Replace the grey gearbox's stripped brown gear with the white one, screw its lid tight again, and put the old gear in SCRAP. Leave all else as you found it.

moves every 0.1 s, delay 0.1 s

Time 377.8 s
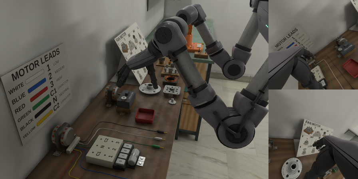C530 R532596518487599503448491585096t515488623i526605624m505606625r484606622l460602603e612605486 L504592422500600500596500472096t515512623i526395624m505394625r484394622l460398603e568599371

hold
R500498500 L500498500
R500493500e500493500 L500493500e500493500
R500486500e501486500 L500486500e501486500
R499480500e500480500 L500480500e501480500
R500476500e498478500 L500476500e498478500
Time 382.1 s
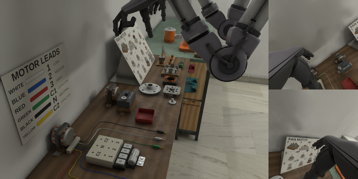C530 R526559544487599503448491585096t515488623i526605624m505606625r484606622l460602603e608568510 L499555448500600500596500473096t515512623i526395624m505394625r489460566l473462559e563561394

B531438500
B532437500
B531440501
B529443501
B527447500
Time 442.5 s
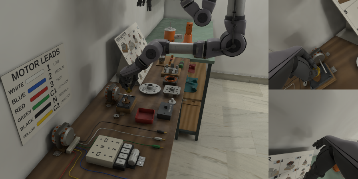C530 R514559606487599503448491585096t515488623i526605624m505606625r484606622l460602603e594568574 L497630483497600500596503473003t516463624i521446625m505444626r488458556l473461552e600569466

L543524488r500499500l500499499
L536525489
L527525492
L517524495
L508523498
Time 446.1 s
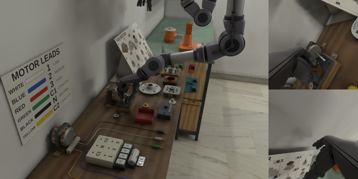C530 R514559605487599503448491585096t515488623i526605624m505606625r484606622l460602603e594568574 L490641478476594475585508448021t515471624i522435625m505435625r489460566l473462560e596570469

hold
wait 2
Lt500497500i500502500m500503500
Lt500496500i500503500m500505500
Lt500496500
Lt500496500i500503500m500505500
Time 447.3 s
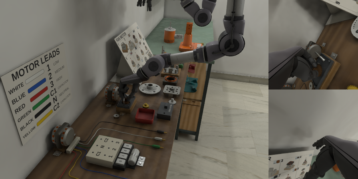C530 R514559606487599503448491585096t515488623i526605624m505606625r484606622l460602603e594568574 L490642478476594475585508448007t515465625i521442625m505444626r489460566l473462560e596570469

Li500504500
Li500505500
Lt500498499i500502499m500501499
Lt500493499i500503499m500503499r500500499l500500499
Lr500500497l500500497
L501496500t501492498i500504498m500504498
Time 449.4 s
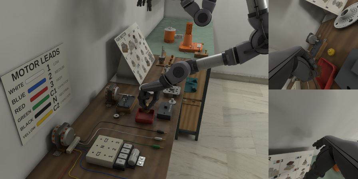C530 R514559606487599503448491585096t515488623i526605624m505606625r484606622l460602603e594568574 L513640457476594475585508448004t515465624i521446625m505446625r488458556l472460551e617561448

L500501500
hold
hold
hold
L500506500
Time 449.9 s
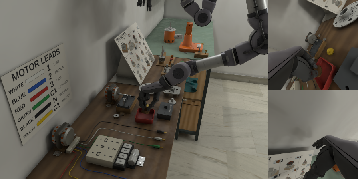C530 R514559606487599503448491585096t515488623i526605624m505606625r484606622l460602603e594568574 L513641457476594475585508448004t515465624i521446626m505446625r488457556l472460551e616561448

L500513500
L499517500
L499517501
L500513500
L501508500
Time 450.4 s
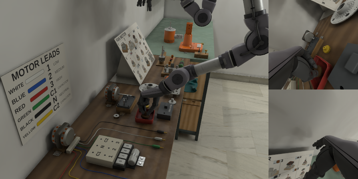C530 R514559606487599503448491585096t515488623i526605624m505606625r484606622l460602603e594568574 L513648457476594475585508448004t515465624i521446626m505446625r488457556l472460551e614563451

L500504500
hold
hold
Lt500492497m500503499
hold
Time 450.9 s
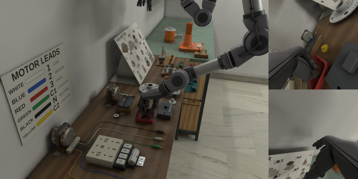C530 R514559605487599503448491585096t515488623i526605624m505606625r484606622l460602603e594568574 L513649457476594475585508448004t515465624i521446625m505446625r488457556l472460551e613564451

hold
hold
hold
L500501500
hold
hold
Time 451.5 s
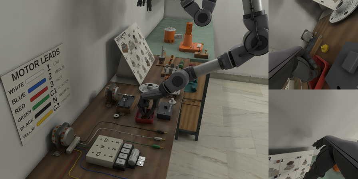C530 R514559606487599503448491585096t515488623i526605624m505606625r484606622l460602603e594568574 L513649457476594475585508448004t515465624i521446625m505445625r488457556l472460551e613564451

Lt500494499i500503499m500503499
Lt500498500i500501500m500501500
Lt500501500i500499500m500499500
L501499500
L501494500i500499500m500499500
L501486500t500501500i500499500m500499500
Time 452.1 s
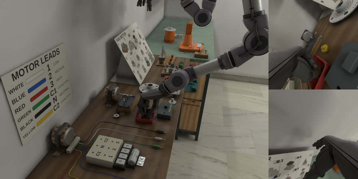C530 R514559606487599503448491585096t515488623i526605624m505606625r484606622l460602603e594568574 L513649457476594475585508448007t515466624i521444626m505444626r488457556l472460551e613563451

L503475503t500503500i500497500m500497500
L508468507501500499500t500507500i501492499m500491499r500501503l500501502
L520474518504500497500t500506500i501492499m500492499r500503506l501502505
L530486527508501495500t500503500i501494500m500495500r500503506l501503506
L537495534510501494500r500502506l500502505
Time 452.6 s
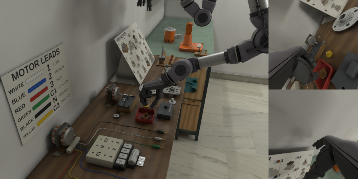C530 R514559605487599503448491585096t515488623i526605624m505606625r484606622l460602603e594568574 L519637463479595478585507448021t515472624i522437625m505436625r488459560l473461554e624559451

L539500535510501494500t500498500r500500505l500500504
L540502536510500493500l500500503
L540503536510500493500r500500502
L537504534509501494500
L534508531509501494500
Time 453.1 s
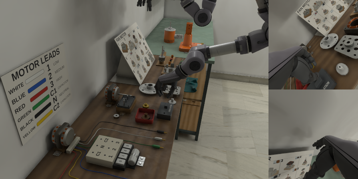C530 R514559606487599503448491585096t515488623i526605624m505606625r484606622l460602603e594568574 L538637480488599494586507449020t515471624i522435625m505435625r489460566l473463559e635555462

L525514522507500496500
L513518512
L505516504501500499500
L501510501
L500505500
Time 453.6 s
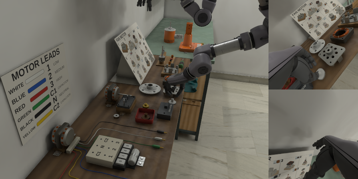C530 R514559606487599503448491585096t515488623i526605624m505606625r484606622l460602603e594568574 L549643490494600503586507449020t515471624i522435625m505435625r489460566l473463559e639553470

L500502500
hold
hold
hold
L500507500
L500513500
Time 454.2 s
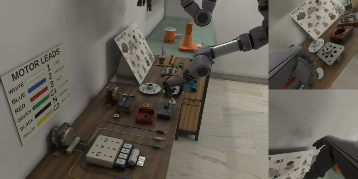C530 R514559606487599503448491585096t515488623i526605624m505606625r484606622l460602603e594568574 L549645490494600503586507449020t515471624i522435625m505435625r489460566l473463559e638554470

L500513500
L500509500
L500505500
hold
L500501500
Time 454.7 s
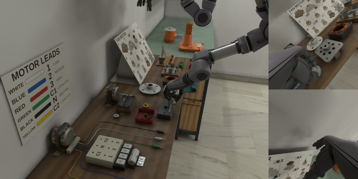C530 R514559606487599503448491585096t515488623i526605624m505606625r484606622l460602603e594568574 L549650490494600503586507449020t515471624i522435625m505435625r489460566l473463559e636555470

hold
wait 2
Lt500498500i500504500m500504500
Lt500496500i500505500m500505500
Li499505500m500506500
Lt500496501i499506500m500506500
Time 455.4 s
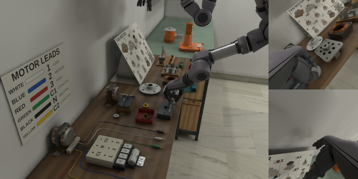C530 R514559606487599503448491585096t515488623i526605624m505606625r484606622l460602603e594568574 L549650490494600503586507449013t515468624i522440625m505440626r489460566l473463559e636556470

Lt500497501i499505500m500506500
Lt500496500i499506500m500506500
Lt500499500i499506500m500501500
Lt500494498i500502499m500502498
Lt501489497i500503498m500504497r500500498l500499498
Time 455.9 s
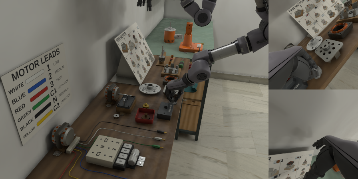C530 R514559606487599503448491585096t515488623i526605624m505606625r484606622l460602603e594568574 L549650490494600503586507449006t515466625i521446626m505444626r489460566l473463559e636556470

Lt501488496m500505497r500500497l500500497
L500497500t501490497
L499490500i500503499m500507497r500500497l500500498
L495482499t500492498r500500497l500500498
L486475497500499500500l500500498
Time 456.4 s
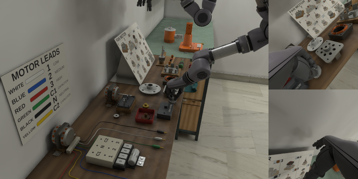C530 R514559606487599503448491585096t515488623i526605624m505606625r484606622l460602603e594568574 L549648490494600503586507449003t516463624i521446625m505444626r489460562l473462556e636555470

L473475494500497500500r500500497l500500498
L460480492500495500500
L451486491500493500500t500491497r500499497l500499498
L448488490500493500500
L448488489500493500500
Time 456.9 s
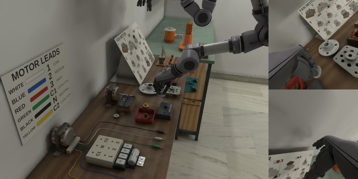C530 R514559606487599503448491585096t515488623i526605624m505606625r484606622l460602603e594568574 L528637486494600503590506457003t516463624i521447625m505444626r488459558l473462553e626561465

L449489489499494501500r500499499l500499498
L449489490499494501500
L448489490500493500500
L451489490500493500500t499490497m500508497r500499499l500499499
L455491491500494500500t499491497i500502499m500507497
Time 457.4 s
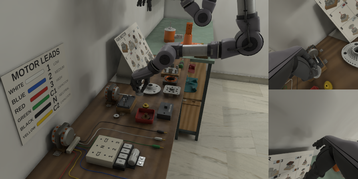C530 R514559606487599503448491585096t515488623i526605624m505606625r484606622l460602603e594568574 L504632481494600502594506467003t516463624i521447625m505444626r488458557l472461551e609567461

L463498493500495500500
L475508495499497501500
L489514498m500508496
L497511500
L499505500500500500500
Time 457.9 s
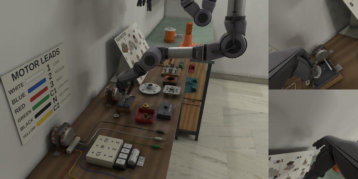C530 R514559606487599503448491585096t515488623i526605624m505606625r484606622l460602603e594568574 L490634478494600501596507472003t515463624i521447625m505444626r488457556l472460550e595570461

L500503500
hold
hold
hold
L500501500
L500502501
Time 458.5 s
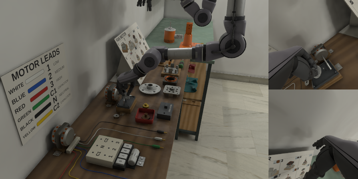C530 R514559606487599503448491585096t515488623i526605624m505606625r484606622l460602603e594568574 L490635478494600501596507472003t515463624i521447625m505444626r488457556l472460550e594570461

L500504501
L500505500
L500507500
L500507500
hold
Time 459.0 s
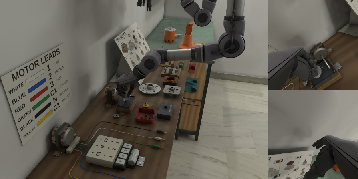C530 R514559605487599503448491585096t515488623i526605624m505606625r484606622l460602603e594568574 L490637478494600501596507472003t515463624i521447625m505444626r488457556l472460550e594570462

L500502500
hold
L500500500
hold
Li500501500
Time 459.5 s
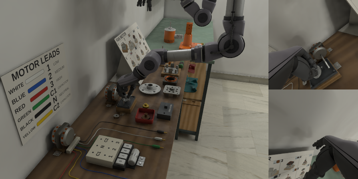C530 R514559606487599503448491585096t515488623i526605624m505606625r484606622l460602603e594568574 L490638478494600501596507472003t515463624i521447625m505444626r488457556l472460550e593570462

L500502500
L500507500
L500509500
L500507500
L500504500
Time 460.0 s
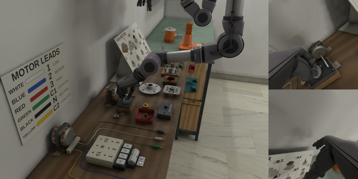C530 R514559606487599503448491585096t515488623i526605624m505606625r484606622l460602603e594568574 L490641478494600501596507472003t515463624i521447625m505444626r488457556l472460550e592570463

L500502500
L500501500
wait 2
Lt500496499i500501500m500504498
Lt500499500i500500501m500501500
Lt500501500i500499500m500499500
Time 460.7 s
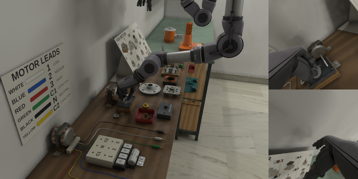C530 R514559606487599503448491585096t515488623i526605624m505606625r484606622l460602603e594568574 L490642478494600501596507472003t515463624i521446625m505444626r488457556l472460550e592570463

L500499500
L500493500t500501499i500498499m500499499
L501485500t500501500i500498500m500499500
L505475499t500505500i501493500m500495500
L512471499t500507500i501491500m500492499r500502505l500501504
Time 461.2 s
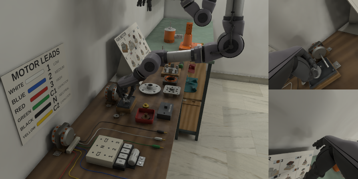C530 R514559606487599503448491585096t515488623i526605624m505606625r484606622l460602603e594568574 L490637478493600501596507472008t515466624i521444625m505442626r488457556l472460550e595570462

L530482500500500498500t500505500m500494499r500501505l501502506
L544498500500500497500t500502500m500497500r500500506l501502507
L549513500499500497500r500501505
L542521499499500498500m500501500r500501505l500500503
L527525500l500500502
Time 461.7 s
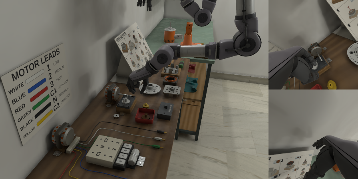C530 R514559605487599503448491585096t515488623i526605624m505606625r484606622l460602603e594568574 L506633478496600500596504472021t515471624i522436625m505435625r488458562l473462557e609567460

L514525500500500499500
L505519500
L501510500
L500505500
hold
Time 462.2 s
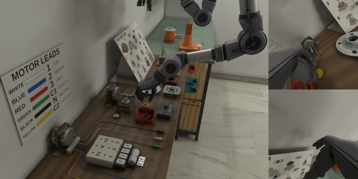C530 R514559606487599503448491585096t515488623i526605624m505606625r484606622l460602603e594568574 L514643478498600500596502472020t515471624i522436625m505436625r489459566l473462559e613566462

hold
hold
hold
L499507500
L499512500
L499512500
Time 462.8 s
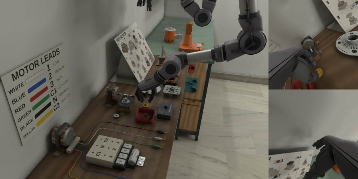C530 R514559605487599503448491585096t515488623i526605624m505606625r484606622l460602603e594568574 L514645478498600500596502472020t515471624i522436625m505436625r489459566l473462559e612566463

L500508500
L500505500
L500503500
L500501500
hold
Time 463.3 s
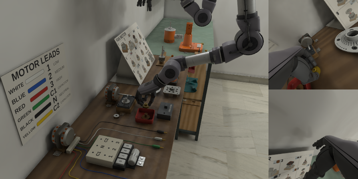C530 R514559606487599503448491585096t515488623i526605624m505606625r484606622l460602603e594568574 L514649478498600500596502472020t515471624i522436625m505436625r489459566l473462559e610567463

hold
Lt500496500i500502500m500503500
Lt500495500i500503500m500505500
Lt500495500i500503500
Lt500495500i500504500m500505500
Lt500495500i500504500m500505500
Lt500495500i500504500m500505500
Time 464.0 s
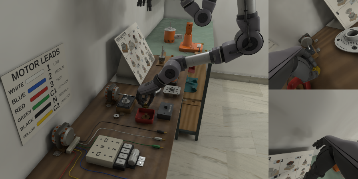C530 R514559606487599503448491585096t515488623i526605624m505606625r484606622l460602603e594568574 L514649478498600500596502472011t515466625i522439625m505441625r489459566l473462559e610567463

Lt500500499i500504500m500500499
Lt500500499i500504500m500499499
Lt500497499i500499500m500502499
Lt501491498i500500499m500505499
Lt501487497i500502499m500506499r500500497l500500497
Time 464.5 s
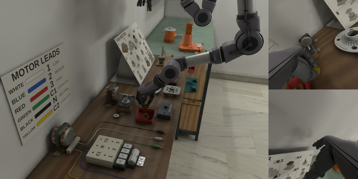C530 R514559606487599503448491585096t515488623i526605624m505606625r484606622l460602603e594568574 L514649478498600500596502472007t515465624i521443625m505442625r489459566l473462559e610567463

Lt500492498i500502499m500504499
Lt500493498i500504499m500505498r500500497
Lt500493498r500500497l500500498
L500499500t500492497i500505498m500506497l500500498
Lr500500497l500500498
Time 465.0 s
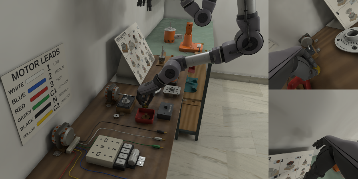C530 R514559606487599503448491585096t515488623i526605624m505606625r484606622l460602603e594568574 L514649478498600500596502472004t515462624i521442625m505443626r489459562l473462556e610567463

L500495500r500499497l500500498
L500490500i500503499l500499498
L497481501r500499497l500499498
L492473503
L481468505
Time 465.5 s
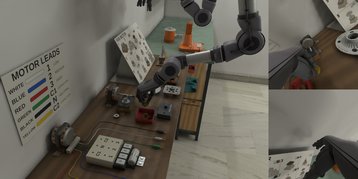C530 R514559605487599503448491585096t515488623i526605624m505606625r484606622l460602603e594568574 L513645478498600500596502472004t515462624i521443625m505444625r488458558l473462553e612566463

L468470509r500499499l500499499
L460474511
L459479512
L468490509
L478503506
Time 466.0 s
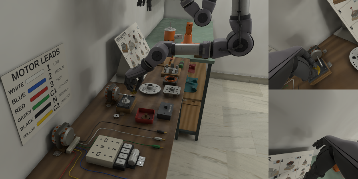C530 R514559606487599503448491585096t515488623i526605624m505606625r484606622l460602603e594568574 L496630483498600500596502472004t515462624i521443625m505444625r488457556l472460552e598570466

L489511504
L496510502
L500505500
L500502499
L500501500
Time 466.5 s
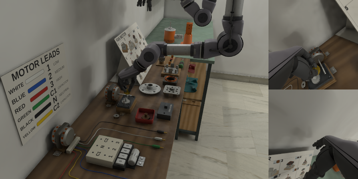C530 R514559606487599503448491585096t515488623i526605624m505606625r484606622l460602603e594568574 L492633484498600500596502472004t515462624i521443625m505444625r488457556l472460552e594570468

L500501500
hold
hold
L501500499
L502500499
L502501499
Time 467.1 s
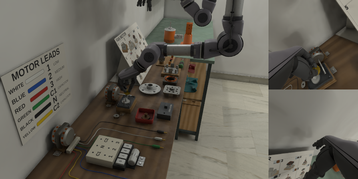C530 R514559606487599503448491585096t515488623i526605624m505606625r484606622l460602603e594568574 L492633484498600500596502472004t515462624i521443625m505444625r488457556l472460552e594570467

L501502499
L500504500t499492498m500506497l500499499
L500505500
L500506500
L500507500
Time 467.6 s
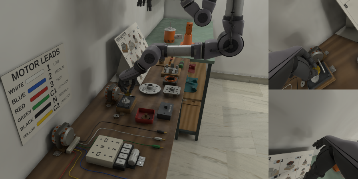C530 R514559606487599503448491585096t515488623i526605624m505606625r484606622l460602603e594568574 L492635484498600500596502472004t515462624i521443625m505444625r488457556l472460551e595570467

L500505500
hold
hold
L500505500
L500509500
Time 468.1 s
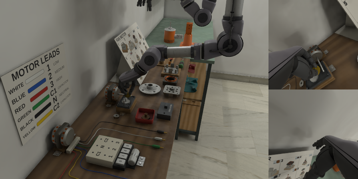C530 R514559606487599503448491585096t515488623i526605624m505606625r484606622l460602603e594568574 L492637484498600500596502472004t515462625i521443625m505444625r488457556l472460551e594570468

L500508500
L500506500
hold
L500502500
hold
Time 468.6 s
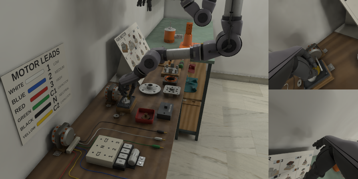C530 R514559606487599503448491585096t515488623i526605624m505606625r484606622l460602603e594568574 L492640484498600500596502472004t515462625i521443625m505444625r488457556l472460551e593570468

hold
hold
Lt500495499i500501500m500504499
Lt500501500i500501500m500501500
Li500499500m500499500
hold
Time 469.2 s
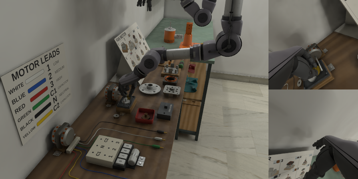C530 R514559606487599503448491585096t515488623i526605624m505606625r484606622l460602603e594568574 L492640484498600500596502472006t515464625i521443625m505443625r488457556l472460551e593571468

Lt500501500i500498500m500499500
L501499500m500498500
L500493500t500506500i501494500m500494500
L501486500t500509499i501491500m500490499r500502505l500501504
L503476499t500507499r500501505
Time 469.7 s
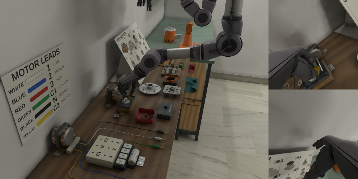C530 R514559606487599503448491585096t515488623i526605624m505606625r484606622l460602603e594568574 L492637484498600500596502472017t515469625i522437625m505437625r488458557l472460551e594570468

L509471497i500496500m500496500r500501505l500501504
L523475494498500501500t500501500i500500501r500501505l500501504
L537488491496500502500m500501501r500501505l500501504
L547503490495500502500r500501504l500501504
L549513489495500502500l500501502
